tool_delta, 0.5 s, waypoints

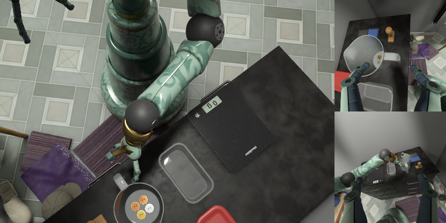R -208 537 309, 58 47 -66, -80 22 -55, 83, tips 0 -50 96, 0 49 97. L -93 786 77, -28 81 -52, -62 25 74, 65, tips 0 38 96, 0 -38 97. Camera 978, 1 97 26, 100 -1 0

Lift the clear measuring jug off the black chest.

R500500500500500500500 L482509583500500500501t500501499i500500500
